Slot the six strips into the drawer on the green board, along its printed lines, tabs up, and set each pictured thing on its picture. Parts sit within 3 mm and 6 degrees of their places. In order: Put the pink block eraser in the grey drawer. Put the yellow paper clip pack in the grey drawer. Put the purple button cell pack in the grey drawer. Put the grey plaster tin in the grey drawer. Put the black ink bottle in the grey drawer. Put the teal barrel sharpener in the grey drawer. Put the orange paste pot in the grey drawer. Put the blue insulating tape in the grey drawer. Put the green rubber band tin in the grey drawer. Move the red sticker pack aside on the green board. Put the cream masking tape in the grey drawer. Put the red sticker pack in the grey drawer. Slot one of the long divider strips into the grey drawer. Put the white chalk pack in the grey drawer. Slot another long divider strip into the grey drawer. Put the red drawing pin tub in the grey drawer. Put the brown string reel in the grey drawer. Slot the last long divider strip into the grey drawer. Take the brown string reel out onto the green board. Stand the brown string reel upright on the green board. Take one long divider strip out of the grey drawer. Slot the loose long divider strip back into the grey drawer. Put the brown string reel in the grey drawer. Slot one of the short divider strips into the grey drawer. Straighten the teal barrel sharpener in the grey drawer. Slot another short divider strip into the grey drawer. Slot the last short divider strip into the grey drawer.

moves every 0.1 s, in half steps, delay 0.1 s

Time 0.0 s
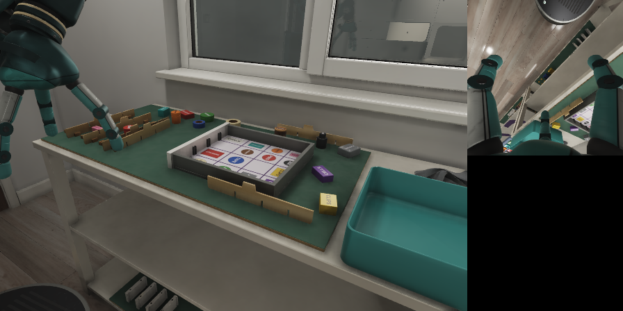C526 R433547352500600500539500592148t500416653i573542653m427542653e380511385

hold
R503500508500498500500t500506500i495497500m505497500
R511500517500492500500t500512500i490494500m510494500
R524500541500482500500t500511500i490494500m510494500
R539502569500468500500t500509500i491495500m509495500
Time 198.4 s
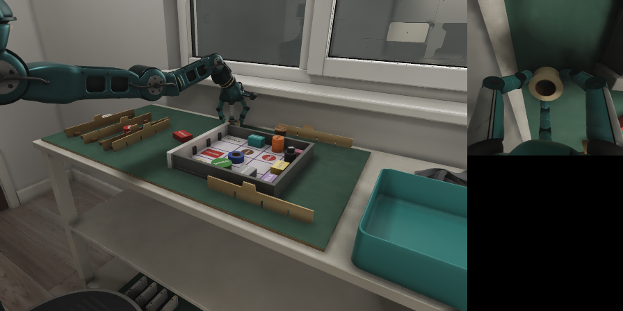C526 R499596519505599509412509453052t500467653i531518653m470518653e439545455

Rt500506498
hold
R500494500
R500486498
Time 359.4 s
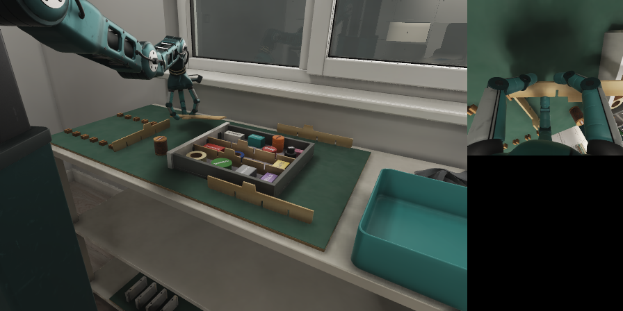C526 R454588512514597482521480404039t500476651i522513651m471517652e438529440

Rt499504499i491502498m518491493
R500500500t499504499i491502498m518491493
Ri491502498m518491493
R500502502t499504498i491502498m518491493
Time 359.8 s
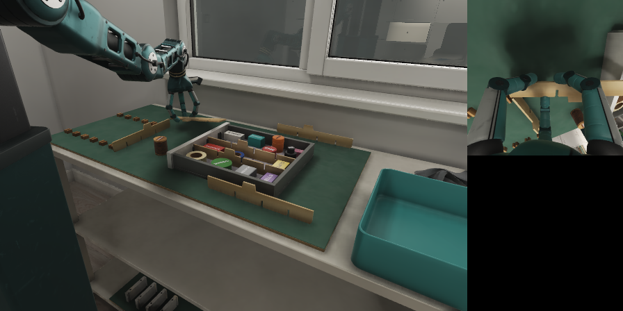C526 R455589512514597483521480404039t500475651i522513651m471517652e439530440

R500508502t499504498i491502498m519491493
R500518500i491502498m519491493
R500528500498500500500t499504499i491502498m519491493
R500530500t499504499i491502498m519491493
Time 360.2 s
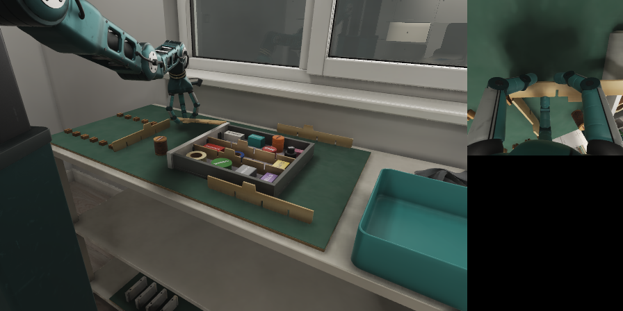C526 R455591512514597483521480404039t500476651i522513651m471517653e439528441

R500522500t499504499i491502498m519491493
R500516500t499504499i491502498m519491493
R500510500t499504499i491502498m519491493
Rt499504498i491502497m519491492
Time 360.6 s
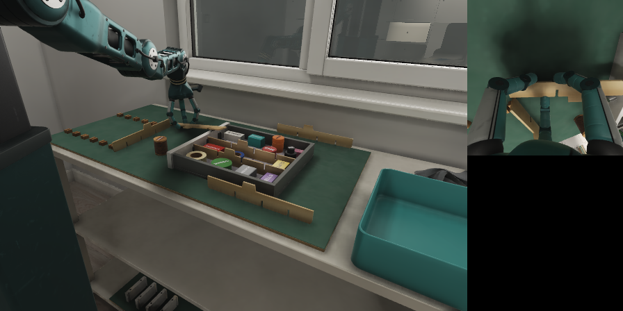C526 R455596512514597482521479404039t500475651i522513651m471516653e439527441

R500502500t499504498i491502497m519491492
Rt499504499i491502498m519491493
Rt499504499i492502498m519491493
Rt499504499i492502498m519491493
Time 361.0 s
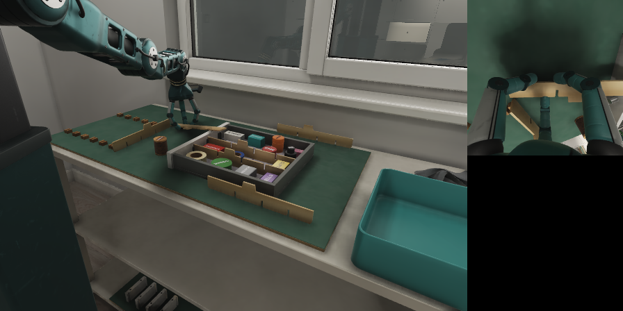C526 R455596512514597482521479404039t500475651i522513651m471516652e439527441

Rt500502499i496501499m510496497
Rt500500499i499500500m501500500
Rt500499500i501500500m499500500
Rt500498500i502501500m499500500
Rt500497501i502501500m499501500
Rt500497500i503502500m499501500
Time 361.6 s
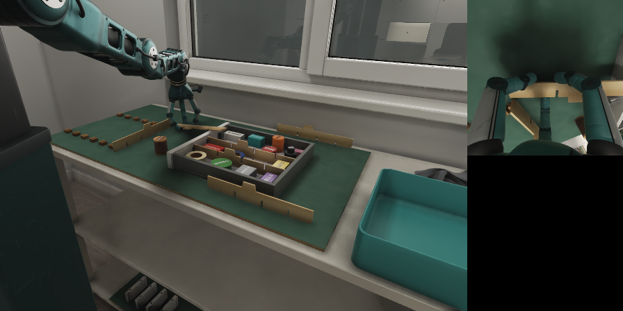C526 R455596512514597482521479404044t500473651i524514651m469518653e439526441

Rt500490501i509505501m494503500
Rt500490501i509505501
Rt500490501m498501499
Rt500492501m501499499
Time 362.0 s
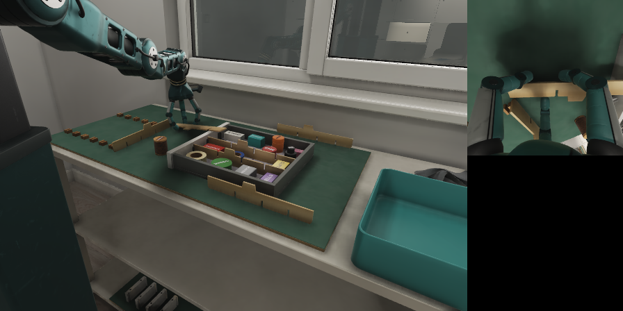C526 R455596512514597482521480404058t500466652i532518652m464521653e439527441

Rt500492501
Rt500493501m502499500
Rt500493501
hold
Rt500493502
hold
R498502500
R498498500
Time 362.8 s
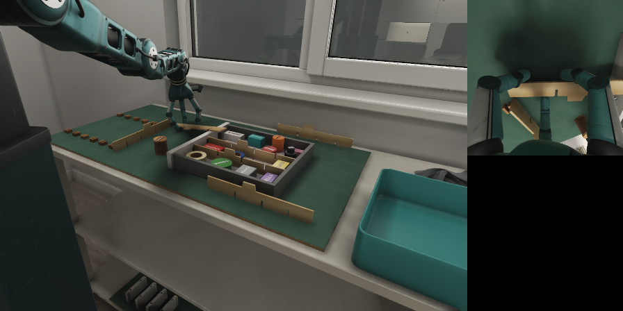C526 R455595512514597483521480404060t500461652i533519652m467519652e439527441

R498488500
R498472500500498502500
R498454500t500501500
R500442498t500504499
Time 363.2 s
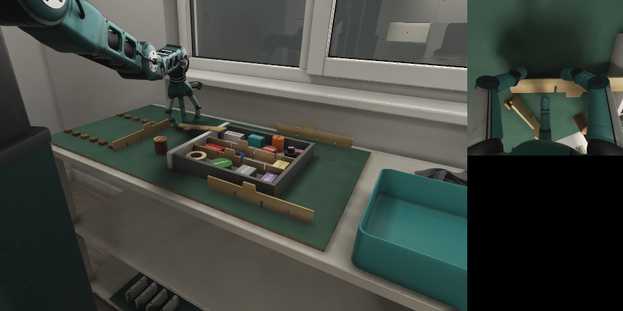C526 R454590512513598483522480404063t500456653i533519652m467519652e439529440

R500444498t500505499
R500458500
R500476500
R500490500
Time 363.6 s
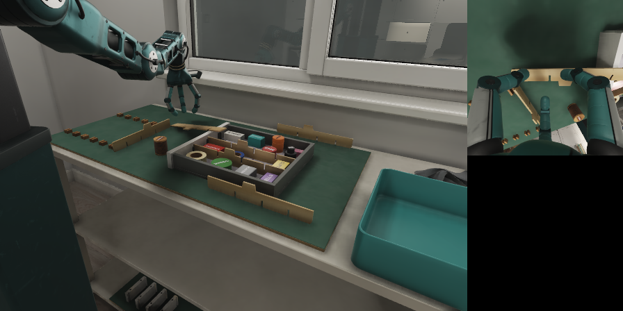C526 R454581512513598483522480404060t500461653i533519652m467519652e439529440

hold
hold
R510494500500496498500t500503500i498499500m502499500
R522486501499488494500t500505500i496498500m504498500
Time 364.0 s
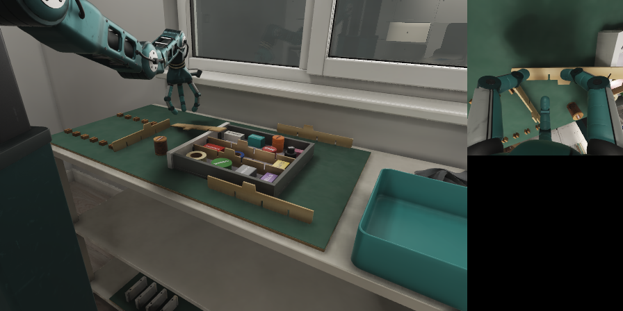C526 R455581512514598483523480405059t500462653i533519652m467519652e439528441

R553480500500472486500t500505500
R579480500498456476500t500505500i497498500m504498500
R601480499498444470500t500505500i497498500m504498500
R607482502495438468500t500505500i497498500m504498500
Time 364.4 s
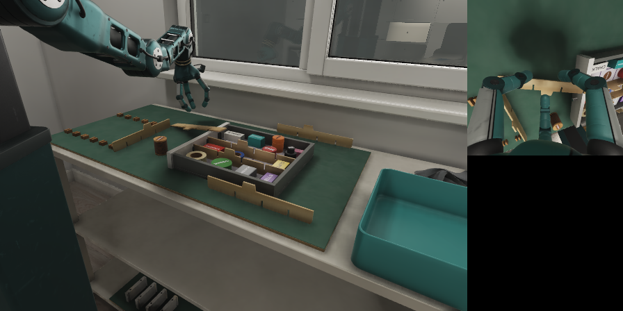C526 R473576513535593490548473417046t500469653i528516652m473516652e444526440

R610484504493432467500t500505500i497498500m504498500
R608482506493428465500t500505500i497498500m504498500
R602480507490424463500t500505500i497498500m504498500
R598476508488424461500t500505500i497498500m504498500
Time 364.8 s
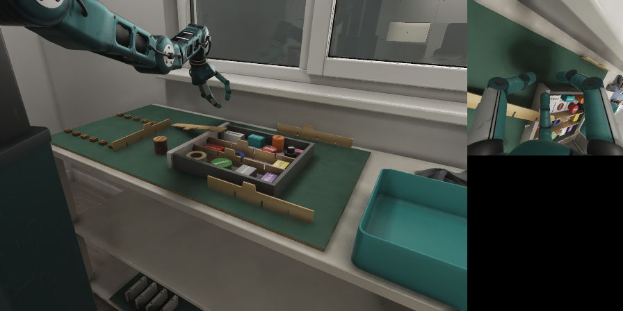C526 R492573514556583506572456446037t500475652i525514652m476514652e451525439

R588474507484424462500t500505500i497498500m504498500
R580474506482424464500t500505500i497498500m504498500
R570474506481422464500t500505500i497498500m504498500
R563474503481422464500t500505500i497498500m504498500
